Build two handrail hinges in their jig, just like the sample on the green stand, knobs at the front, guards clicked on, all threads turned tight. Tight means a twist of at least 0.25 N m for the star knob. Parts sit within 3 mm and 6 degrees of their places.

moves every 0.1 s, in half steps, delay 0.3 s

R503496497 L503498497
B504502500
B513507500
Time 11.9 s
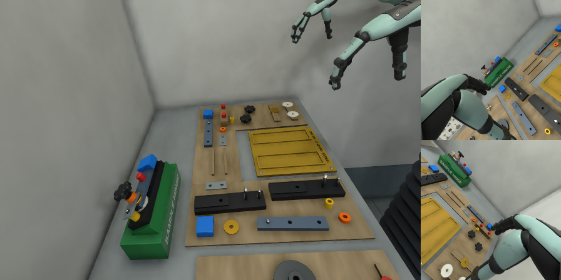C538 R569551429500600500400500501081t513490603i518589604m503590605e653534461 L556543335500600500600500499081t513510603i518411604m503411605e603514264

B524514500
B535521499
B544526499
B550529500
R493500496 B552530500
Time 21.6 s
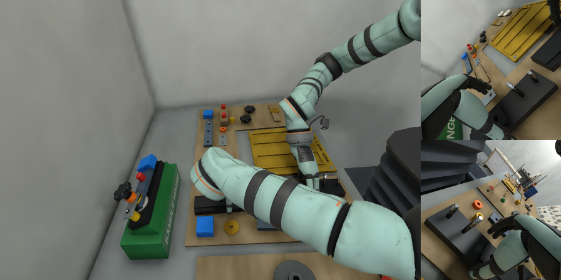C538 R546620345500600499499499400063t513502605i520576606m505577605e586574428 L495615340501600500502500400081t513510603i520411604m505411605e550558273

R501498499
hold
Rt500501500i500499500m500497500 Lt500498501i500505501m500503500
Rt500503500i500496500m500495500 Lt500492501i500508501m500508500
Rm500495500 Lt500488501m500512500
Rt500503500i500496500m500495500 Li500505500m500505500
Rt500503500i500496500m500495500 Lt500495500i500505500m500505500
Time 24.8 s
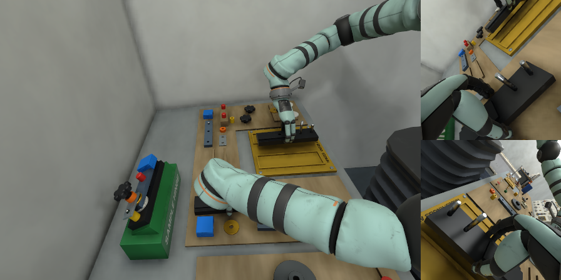C538 R544612394500600499499499400044t513509605i521565605m506565605e605553450 L495622340500600500503500400062t513498605i520423605m505423605e551560276

hold
hold
hold
hold
hold
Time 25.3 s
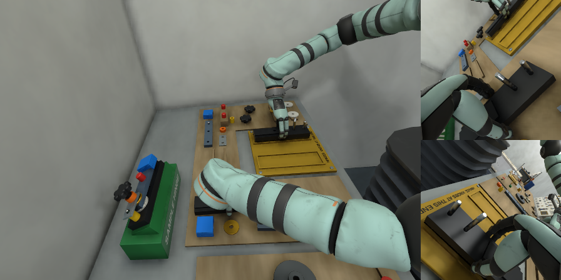C538 R544618405500600500499500400044t513508605i521565605m506565605e607554450 L495622340500600500503500400062t513498605i520423605m505423605e551560276

R501496499504502499500
R500498497509504497500
R501498496511502497500
R501500496509500497500
R499498499504500499500
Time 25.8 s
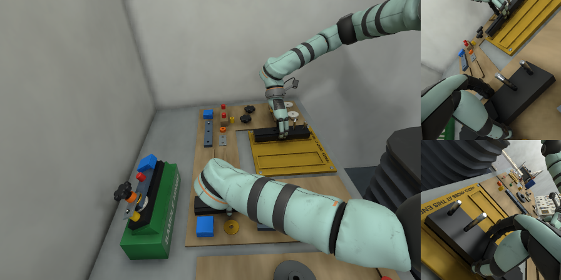C538 R544618405501600502498502400044t513508605i521565605m506565605e607553450 L495622340500600500503500400062t513498605i520423605m505423605e551560276

R499498499
R500498497501500504500
R501498496501500507500
R503498494
R503498494
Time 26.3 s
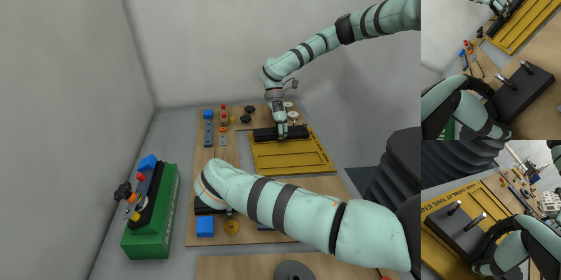C538 R543619405502600507498507400044t514508605i521565605m506565605e605553450 L495622340500600500503500400062t513498605i520423605m505423605e551560276

R503498497494500500500
R503498500489500500500
R503500500487500501500t504537490
R504500501490500501500
hold
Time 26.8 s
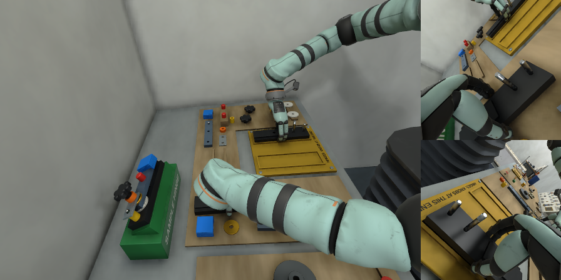C538 R543620405500600505498505400044t513508605i521564605m506565605e606554450 L495622340500600500503500400062t513498605i520423605m505423605e551560276

hold
hold
hold
R501498499t503529494i498486497m499486496 Lt500499500i500502500m500503500
Rt501510499i499495499m500495499 Lt500497500i500504500m500505500
Rt500499500i500501500m500501500 Li500504500m500505500
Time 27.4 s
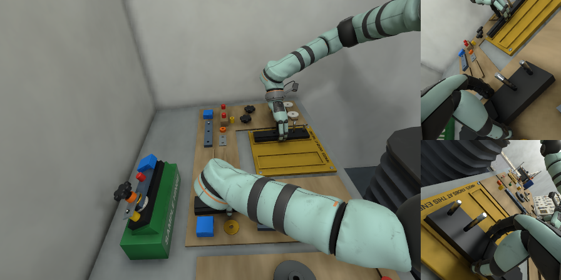C538 R544621405499600499498499400044t514508605i521564605m506565605e608555449 L495622340500600500503500400062t513498605i520423605m505423605e551560276

Rt500499500i500501500m500501500 Lt500497500i500504500m500505500
Rt500499500i500502500m500502500 Lt500497500i500504500m500505500
Rt500499500i500502500m500502500 Li500504500m500505500
Rt500496500i500506500m500506500 Lt500497500i500504500m500505500
Rt500495500i500508500m499508500 Lt500497500i500505500m500499500
Rt499498500 Lt500502500i500505500m500499500
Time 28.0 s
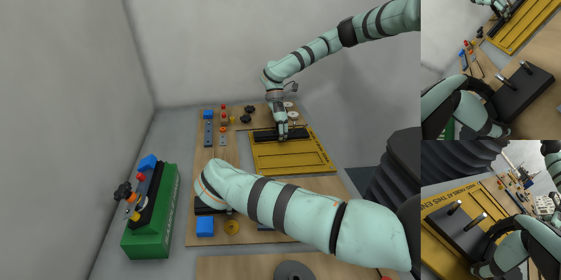C538 R544621405499600499498499400049t514505605i521566605m506567605e608555449 L495622340500600500503500400052t513494605i520429605m505430605e551560276

Ri499503500 Li500502500
Rt499502500i499501500 Lt500488499i500505499m500507499
Lt501473496i499511498m500514497
L503494497t503463491i499517496m500517495
R501486499 L503484497t503465491
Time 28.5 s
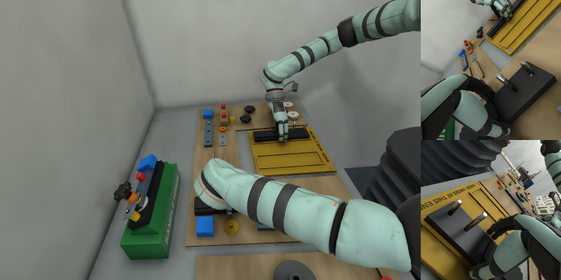C538 R544621405499600499498499400061t513502605i521575605m506575605e608555449 L495622340500600500503500400050t513495605i520434606m505431605e551560276

R501476499500502500500 L504472499t503464490i498520496m499519495
R500466500500508500500 L514458506m499519494
R496464504500518500500 L528452517
R487474512500538500500 L554466536501502499500
R477488519500558500500 L578482555
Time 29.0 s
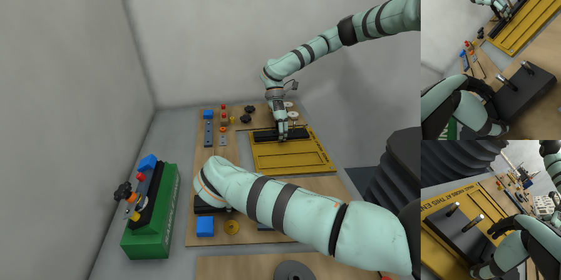C538 R543619405499600499497499400060t513503605i520575605m505575605e608554450 L495619340500600500503500400044t513491605i520435605m506434605e551560274

R470494526500574500500 L598490570500502500500
R465494530500586500500 L609490578500504500500
R463494530501592501500e515480507 L613490583
R463494530501592501500e508492503 L610490580501502499500
R463494530501592501500e506514497 L605494574501502499500
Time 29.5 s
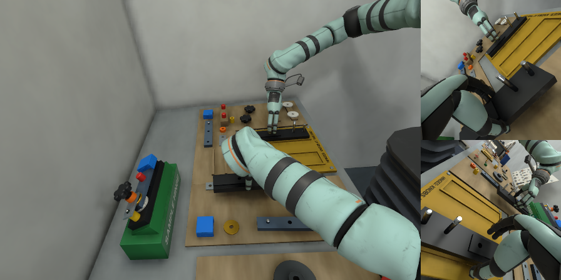C538 R538614410500600499456499410060t513503605i520575605m505575605e613548453 L511613352499600500502500400044t513491605i520435605m506435605e552563270

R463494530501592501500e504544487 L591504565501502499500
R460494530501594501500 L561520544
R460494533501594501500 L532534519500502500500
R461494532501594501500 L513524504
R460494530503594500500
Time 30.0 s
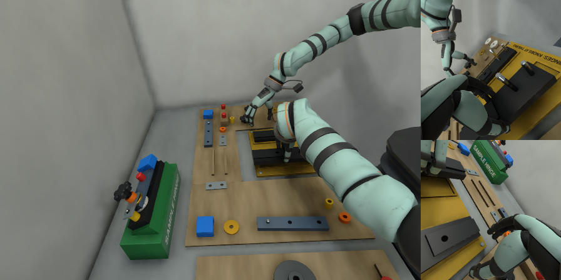C538 R528613419500600500403500476060t513503605i520575605m505575605e615549453 L540613373500600500500500400044t513491605i520435605m506435605e557567279

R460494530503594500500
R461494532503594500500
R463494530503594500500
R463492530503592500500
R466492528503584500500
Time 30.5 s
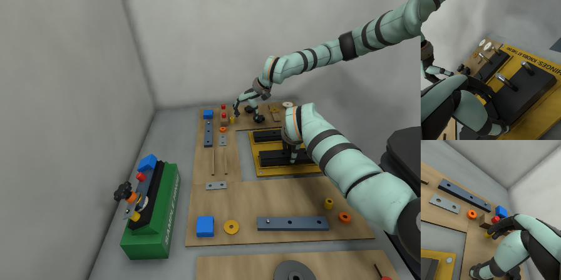C538 R517613428500600499420501560060t513503605i520575605m505575605e605567443 L544618376500600500499500400044t513491605i520435605m506435605e560570282

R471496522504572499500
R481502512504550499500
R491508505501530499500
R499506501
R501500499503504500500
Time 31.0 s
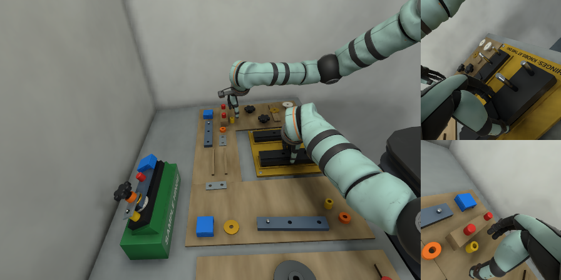C538 R507612437500600499487501599060t513503605i520575605m505575605e584576425 L544618376500600500499500400044t513491605i520435605m506435605e560570282

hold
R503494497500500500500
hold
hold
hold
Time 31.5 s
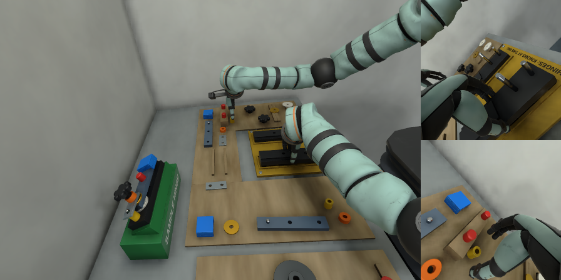C538 R505614438500600500502500600060t513503605i520575605m505575605e580576420 L544618376500600500499500400044t513491605i520435605m506435605e560570282

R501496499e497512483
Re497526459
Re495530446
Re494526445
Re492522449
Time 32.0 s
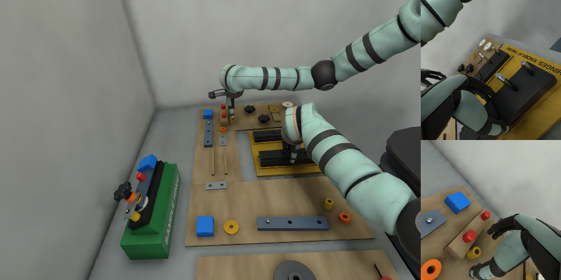C538 R505614438500600500501500600060t513503605i520575605m505575605e580577419 L544618376500600500499500400044t513491605i520435605m506435605e560570282

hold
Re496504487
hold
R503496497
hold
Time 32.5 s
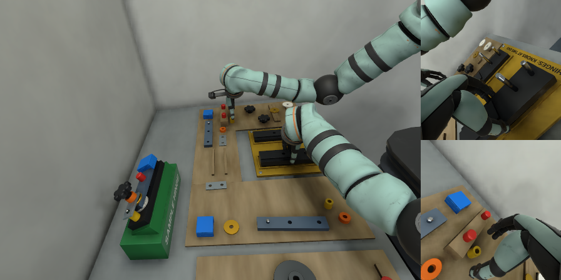C538 R505614438500600500501500600060t513503605i520575605m505575605e578584406 L544618376500600500499500400044t513491605i520435605m506435605e559570282

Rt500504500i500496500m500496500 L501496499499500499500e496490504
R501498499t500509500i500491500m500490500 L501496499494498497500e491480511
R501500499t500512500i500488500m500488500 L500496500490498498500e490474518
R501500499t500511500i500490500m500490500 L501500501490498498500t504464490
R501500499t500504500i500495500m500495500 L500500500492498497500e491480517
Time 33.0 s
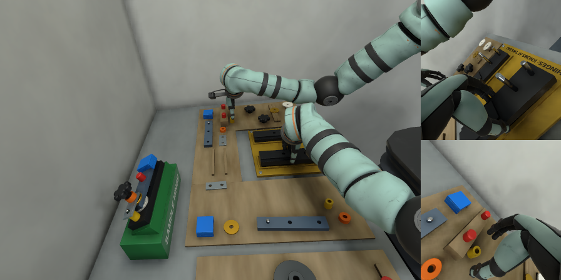C538 R505614438500600500501500600056t513505605i520573605m505573605e578584406 L544618376501600499499499400044t513491605i520435605m506435605e559569282

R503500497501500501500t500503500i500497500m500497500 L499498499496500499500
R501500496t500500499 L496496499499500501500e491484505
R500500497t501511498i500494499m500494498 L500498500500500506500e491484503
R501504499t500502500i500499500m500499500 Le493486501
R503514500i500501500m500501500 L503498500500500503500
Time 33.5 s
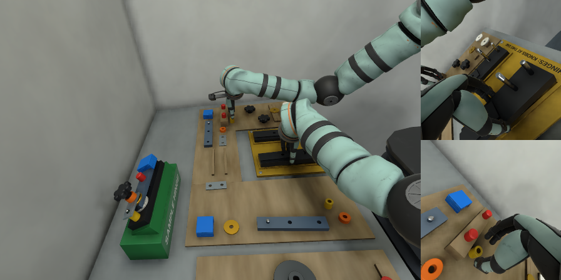C538 R505615438500600500501500600033t513516605i520561605m505561605e579584406 L543619376502600492500492400044t514491605i520435605m506435605e557564286

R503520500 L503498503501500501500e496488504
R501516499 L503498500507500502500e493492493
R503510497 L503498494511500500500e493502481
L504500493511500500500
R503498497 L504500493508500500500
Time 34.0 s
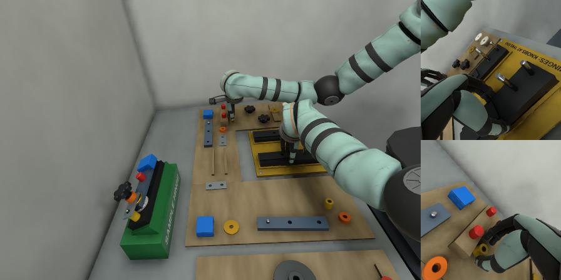C538 R505619438500600500501500600029t513519604i520560605m505560605e579584406 L543620377499600493500493400044t513491605i520435605m506435605e555561287

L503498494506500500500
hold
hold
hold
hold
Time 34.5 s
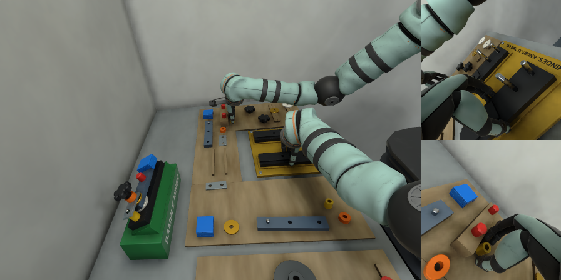C538 R505621438500600500501500600030t513518604i520561605m505561605e579585406 L543621376499600501500501400044t513491605i520435606m506435605e554562282

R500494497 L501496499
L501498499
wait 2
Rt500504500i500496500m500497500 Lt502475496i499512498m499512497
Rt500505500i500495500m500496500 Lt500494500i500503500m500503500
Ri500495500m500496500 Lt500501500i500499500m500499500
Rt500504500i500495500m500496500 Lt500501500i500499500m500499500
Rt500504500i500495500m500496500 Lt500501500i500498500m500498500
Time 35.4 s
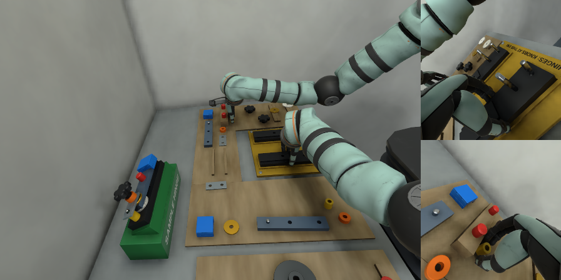C538 R505621438500600500501500600027t513520604i520559605m505559605e579585406 L543621377499600500500500400044t513492605i520435606m506435605e554562282

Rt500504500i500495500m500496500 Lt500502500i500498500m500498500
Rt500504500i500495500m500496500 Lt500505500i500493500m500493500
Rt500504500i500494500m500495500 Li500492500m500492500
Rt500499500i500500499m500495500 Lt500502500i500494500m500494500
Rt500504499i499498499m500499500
